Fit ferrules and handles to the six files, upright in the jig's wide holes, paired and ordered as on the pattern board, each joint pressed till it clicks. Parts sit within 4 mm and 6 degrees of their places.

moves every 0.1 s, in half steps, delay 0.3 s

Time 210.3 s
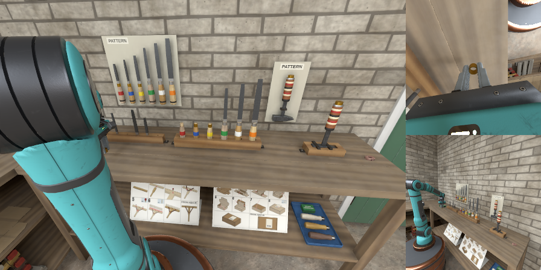C529 R392610419500600500488500401018

R638450552500510498500
R638450552502510498500
R639450552502510498500
R640450553502510498500
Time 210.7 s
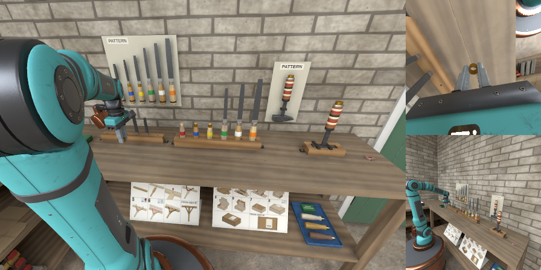C529 R412602427499600500482500402018

R641452553500512498500
R640454553500510498500
R641458553500506498500
R643462553501498498500
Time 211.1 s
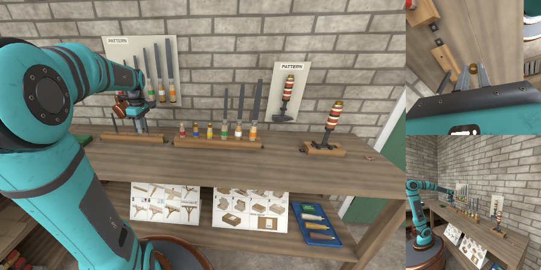C529 R432595435499600500477500403018

R639470551501484498500
R631478547501474498500
R607486539500470498500
R578490528500474498500
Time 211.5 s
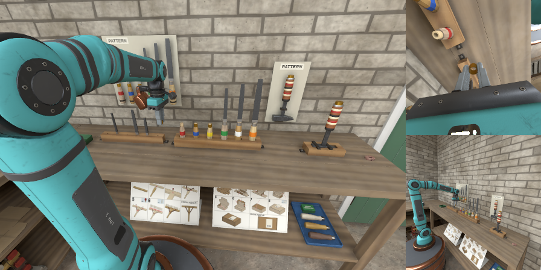C529 R453588443499600500473500404018

R547496516
hold
R510498501
hold
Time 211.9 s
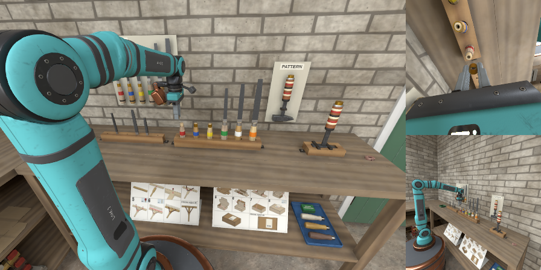C529 R471586449499600500486500401018

hold
hold
hold
hold
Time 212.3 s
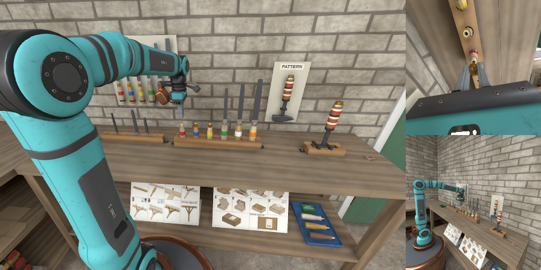C529 R474586451500600500490500401018

hold
R496498498
hold
hold
R498496496
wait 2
R500510496
R500522496
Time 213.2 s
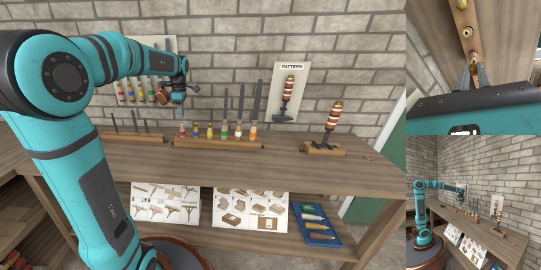C529 R474586451500600500490500401018

R500530496
R500530498
R498526498
R498524498
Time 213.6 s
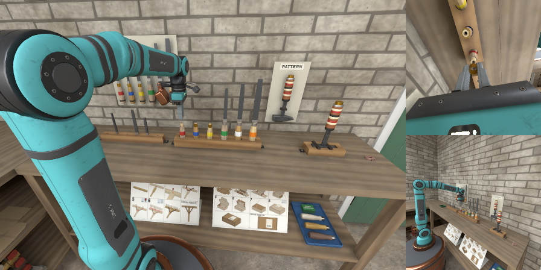C529 R474587450500600500490500401018

R498522498
R500520498
hold
hold
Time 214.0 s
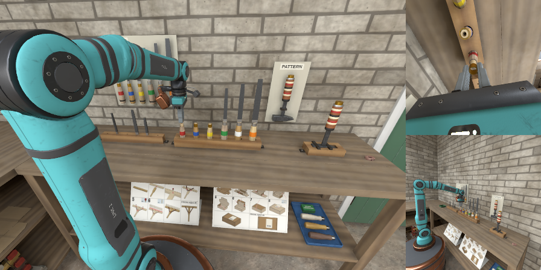C529 R474591450500600500490500401018

hold
hold
R500502498
R498506498
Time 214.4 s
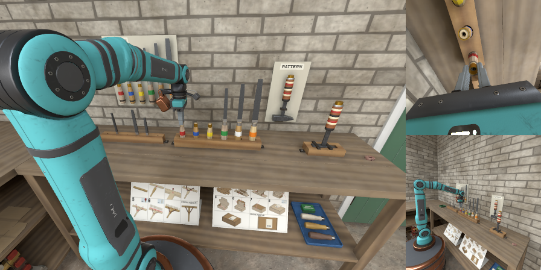C529 R474594450500600500490500401018

R498510498
R498510496500500500513
hold
R500502496
R500500498
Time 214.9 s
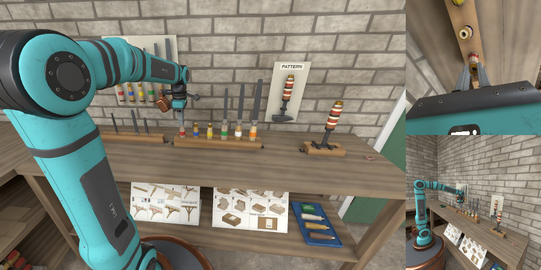C529 R474595450500600500490500401018

R500496498
R500486498
R500474498
R500464498
R498462498
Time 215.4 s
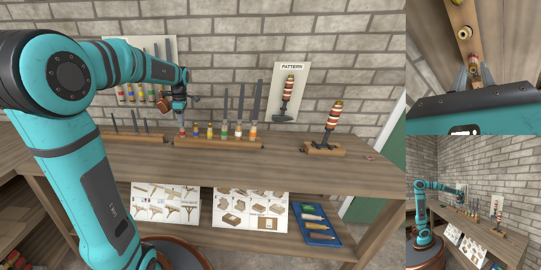C529 R474596450500600500490500401031

R498470498
R498480498
R500490498
R500496498500500500478
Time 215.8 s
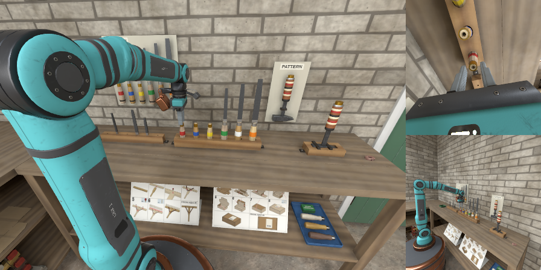C529 R474592450500600500490500401031

hold
hold
hold
hold
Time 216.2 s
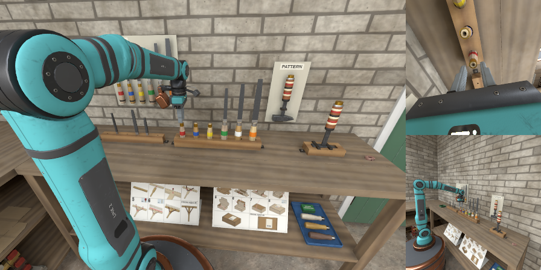C529 R474590450500600500490500401030

R500506498
R500518498
R500530498
R500538498
R498538498
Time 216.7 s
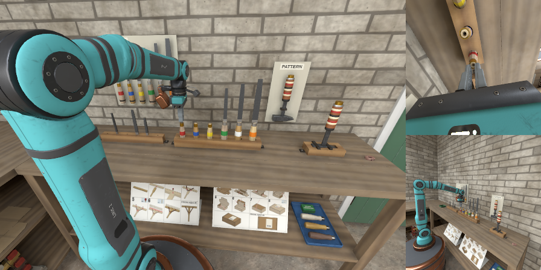C529 R474591450500600500490500401009

R500540498
R500542498500500500500
hold
hold
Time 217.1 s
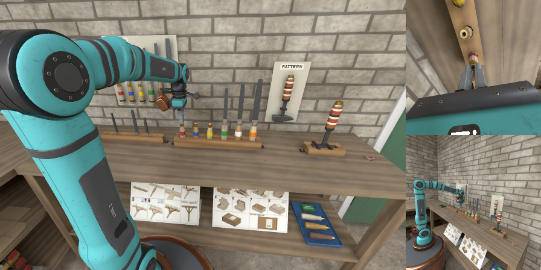C529 R474593450500600500490500401009

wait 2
R500532498
R500520498
R500510498
R500498498
R500486498
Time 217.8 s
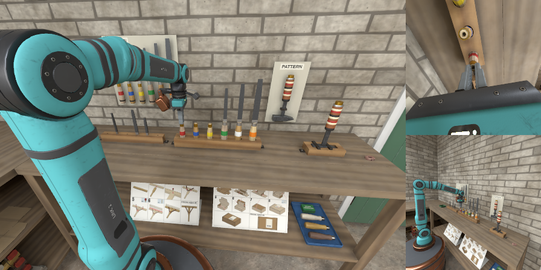C529 R474593450500600501490501401009

R494470499
R472450501
R444434504
R410436509
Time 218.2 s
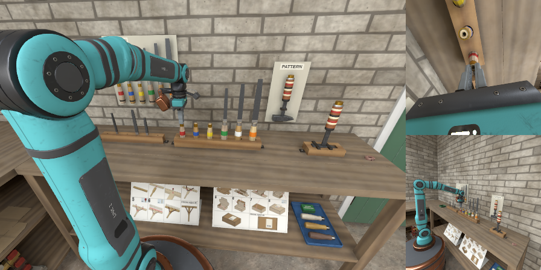C529 R474593450500600500490500401009

R387444513500500500525
R371454515
R363460516
R361462518
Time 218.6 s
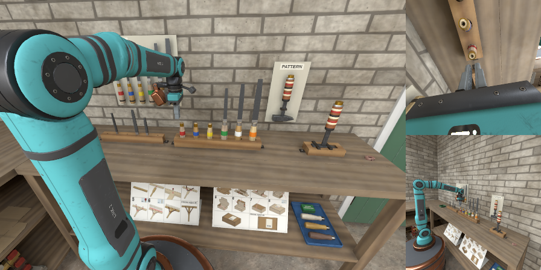C529 R467586451500600500490500401009

R359464518
R359464516
R359464516
R365466516
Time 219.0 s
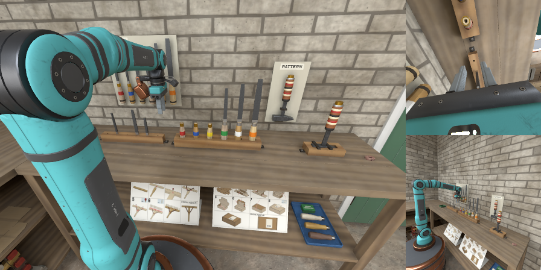C529 R448579454501600500490500401034

R373468517
R399476512
R425480510
R456488502
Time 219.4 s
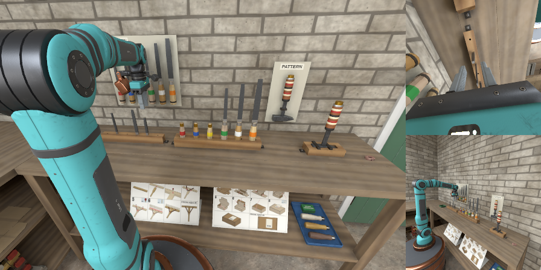C529 R427574457501600500490500401034

hold
hold
hold
hold
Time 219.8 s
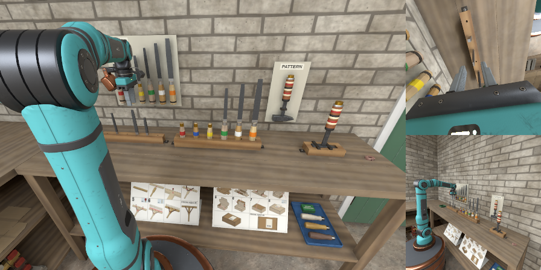C529 R413571459500600500490500401034

hold
hold
R502498500
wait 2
R502508498
R502520498
R502534498
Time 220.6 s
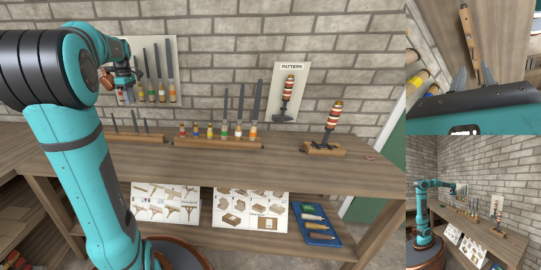C529 R412571459500600500490500401034

R502546500
R502550500
R502554500
R500552498
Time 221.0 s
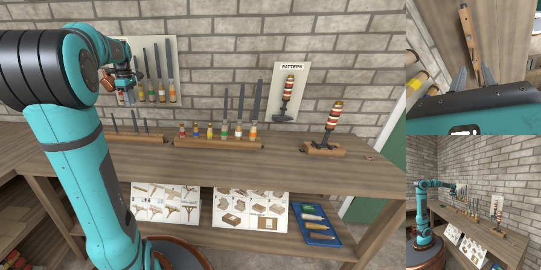C529 R413573459500600500490500401034

R500552498
R500544498
R500538498
R500524498
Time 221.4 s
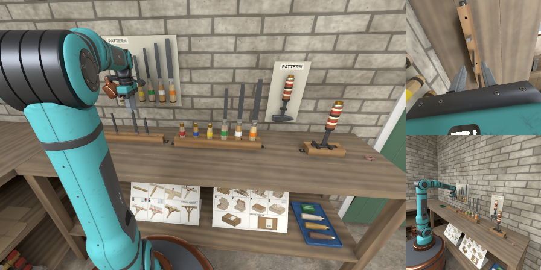C529 R413581459500600500490500401034

hold
hold
R502500498500500500466
R502498498
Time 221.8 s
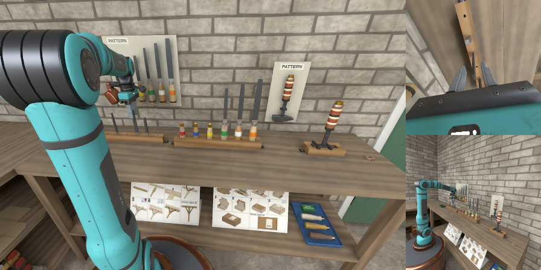C529 R413588459500600500490500401034

hold
hold
hold
hold
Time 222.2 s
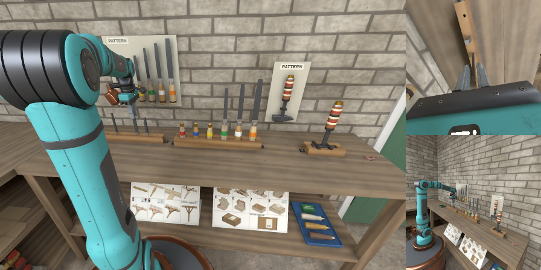C529 R413589459500600500490500401006

R500484498
R500466498
R500434498
R500404498
R504376498
R510360497
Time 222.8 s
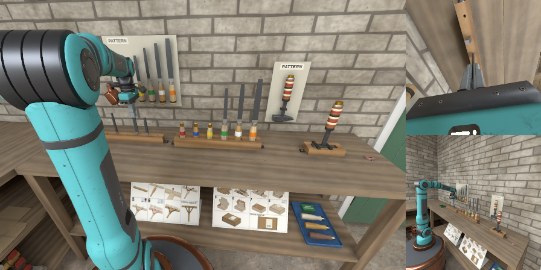C529 R413587459500600500490500401004

R526356495
R543362492
R573384487500504500500
R599408484500506500500
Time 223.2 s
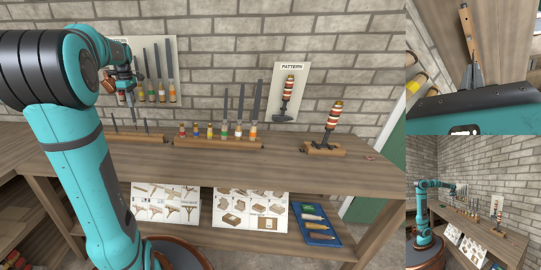C529 R413572459500600500490500401004

R625440481500508500500
R638468478500508498500
R646486478500506498500
R648498476500506498500
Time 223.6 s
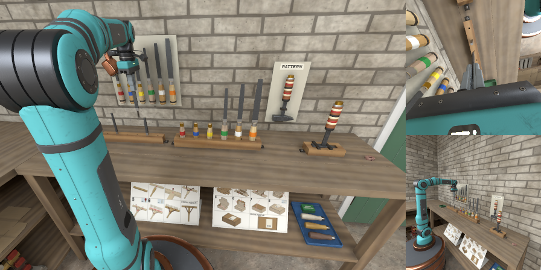C529 R422553458499600500489500401004

R648502479
R648504478500500498500
R649504479
R648506479500496498500
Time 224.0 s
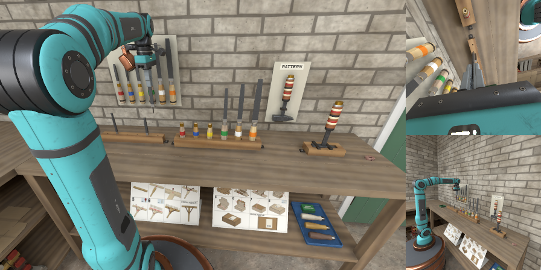C529 R443549455499600500485500401004

R649506479500496498500
R651508480500494498500
R651508480
R649508480500496498500
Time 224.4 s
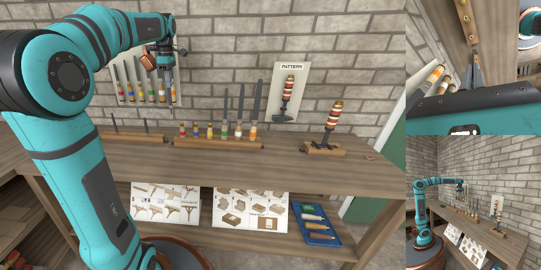C529 R465550452499600500485500401004

R643506480500496498500
R633506482500496498500
R609504485
R579504489
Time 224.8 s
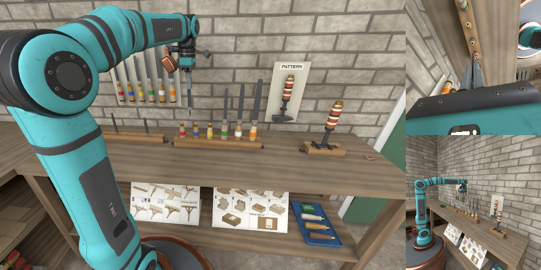C529 R485551450499600500488500401004

R547500491
hold
hold
hold
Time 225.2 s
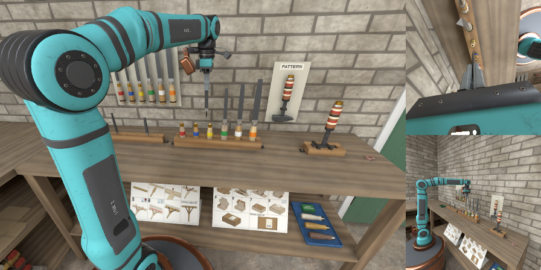C529 R506552447500600500489500401004

hold
hold
R498498498
hold
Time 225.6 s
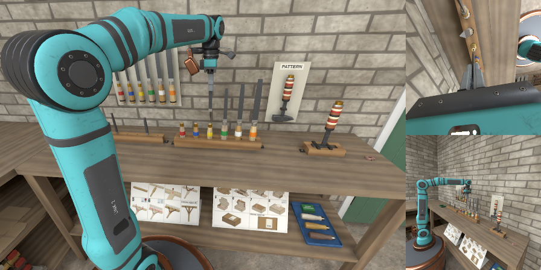C529 R509552447500600500489500401004

R496498498
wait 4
R498508496
R498520496
R497530494
R498532496
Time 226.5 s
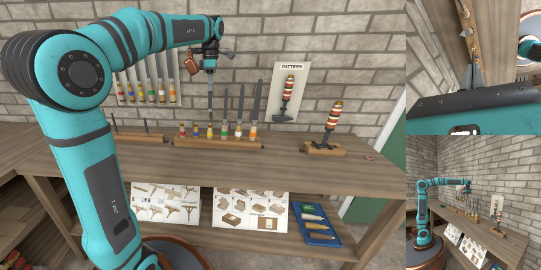C529 R509552447500600500489500401004

R498532496
R500530496
R500530496
R500532496
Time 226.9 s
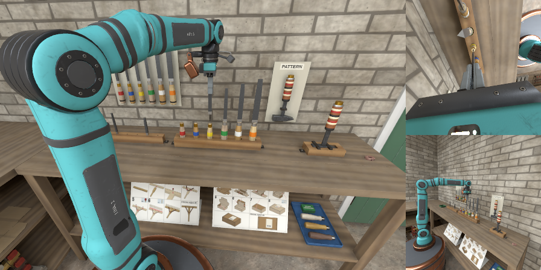C529 R508556447500600500489500401004

R498538498
R498540498
R498544498
R500542498
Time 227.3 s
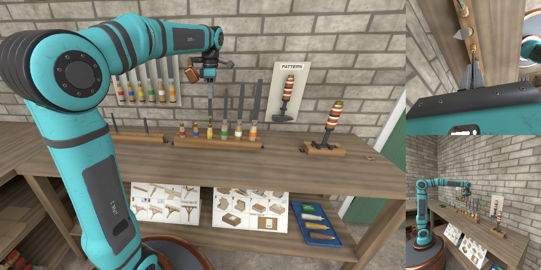C529 R509562447500600500489500401004

R500540498
R498536496
R498536498500498500500
hold
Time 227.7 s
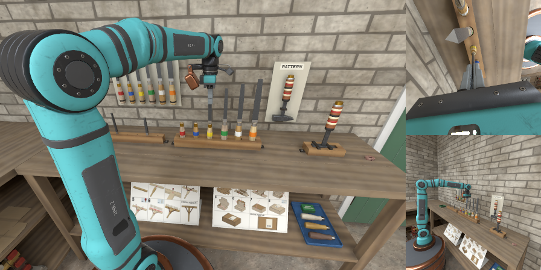C529 R509568447500600500489500401004

hold
hold
R500528500
R500520500
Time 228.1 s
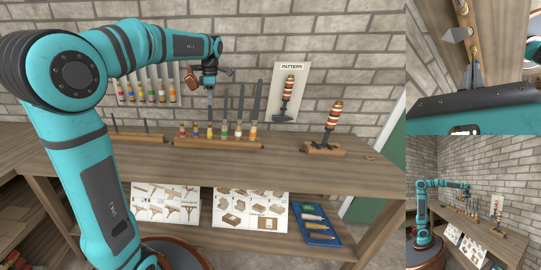C529 R508568447501600501490501401004

R500506500
R500492498
R500484498
R500476496
hold
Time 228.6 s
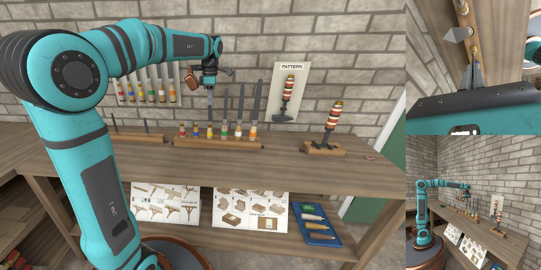C529 R508568447501600500490500400004

hold
hold
hold
R498494498
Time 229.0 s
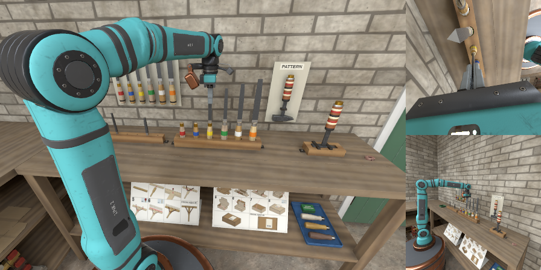C529 R509566447500600500490500400004

hold
hold
hold
R500494498
hold
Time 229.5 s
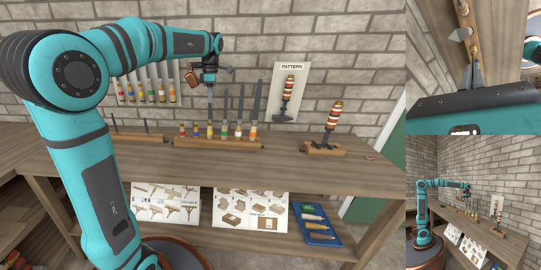C529 R508566447500600500490500400004

hold
hold
R500496496
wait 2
R500506498
R498516498
R498518498
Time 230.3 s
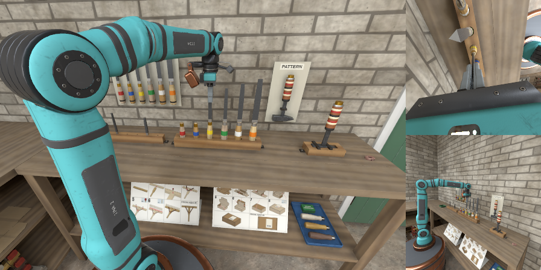C529 R509565447500600500490500400004

R498514498500500500530
hold
hold
hold
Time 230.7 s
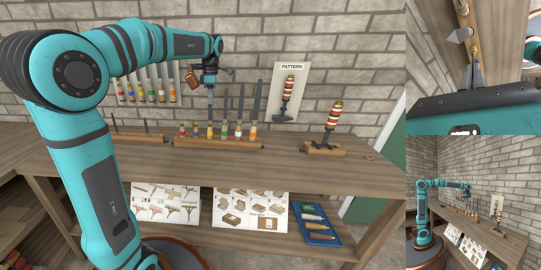C529 R509568447500600500490500400004

R500494496
R500482496
R498462496
R490430499
R476406500
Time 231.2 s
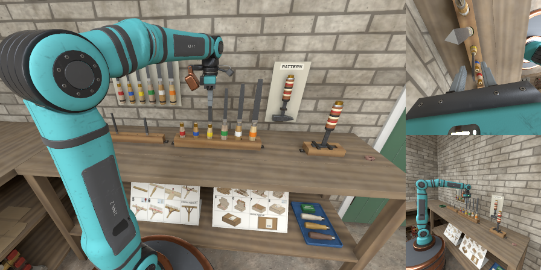C529 R509568447500600500490500400034

R438418506
R396450510
R365486513
R347510515
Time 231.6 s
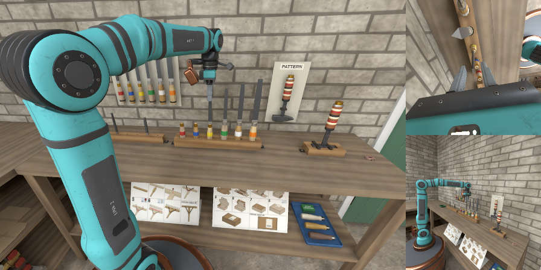C529 R508561447500600500490500400034

R343522515
R341528515
R341528516
R341530516
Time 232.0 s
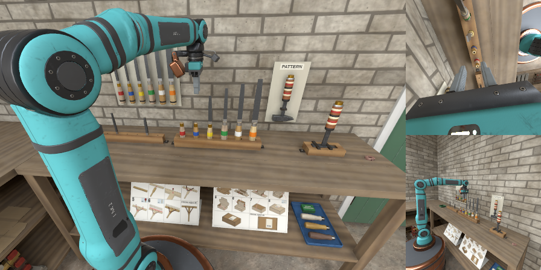C529 R491555449501600500490500400034

R341530518
R341530518
R341528518
R341528516
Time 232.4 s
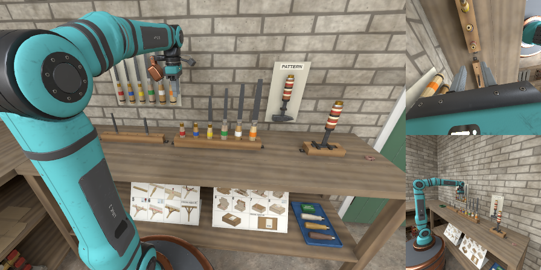C529 R467559452501600500490500400034

R341530516
R341530516
R341530518
R341530518
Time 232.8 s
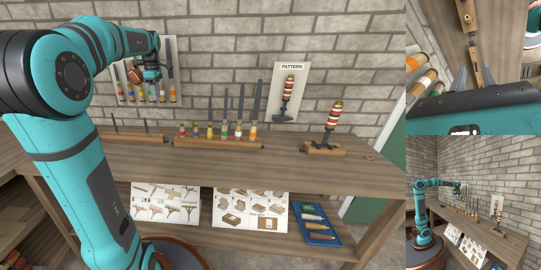C529 R443564455501600500490500400034

R341530518
R341528518
R345528517
R353528516
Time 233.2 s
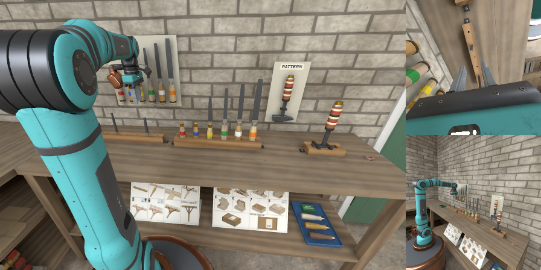C529 R420569458501600500490500400034

R379524512
R410518509
R446510505
R474504503
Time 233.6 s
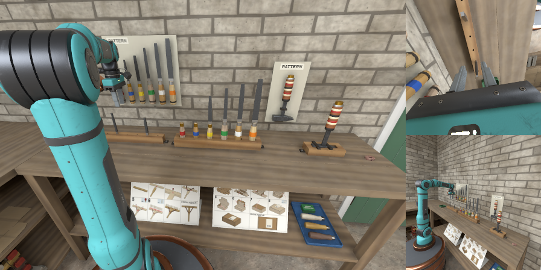C529 R399572460501600500490500400034

hold
hold
hold
hold
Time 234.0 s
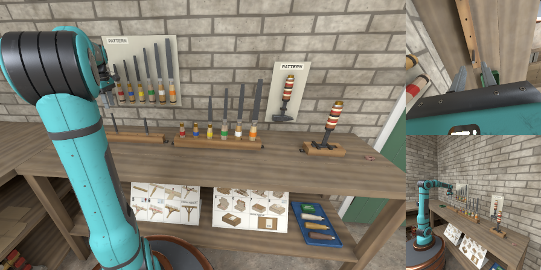C529 R385575462501600500490500400034

hold
R502498498
R504500500
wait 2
R502498498
hold
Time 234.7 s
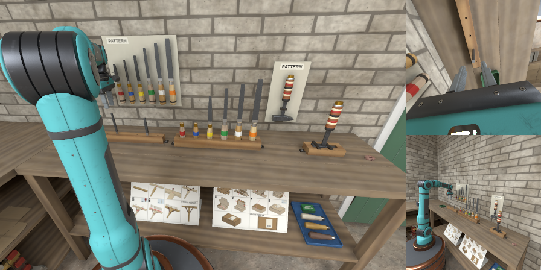C529 R384576462500600500490500400034

hold
R500508498
R500520498
R502534498
R502544498
R502550498
R502552498
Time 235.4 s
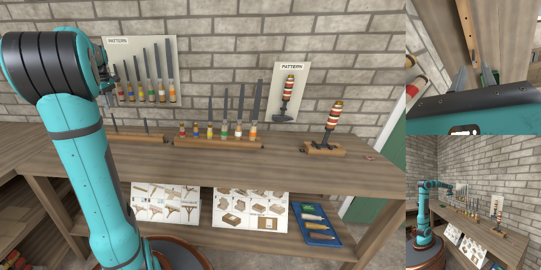C529 R385577462500600500490500400034

R500552498
R500550498
R500546498
R500538498
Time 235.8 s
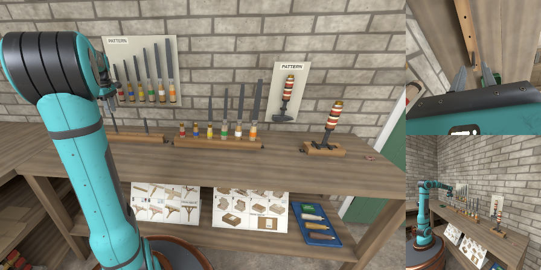C529 R385584462500600500490500400034

R502524498
R502512498
hold
R500500498500500500466
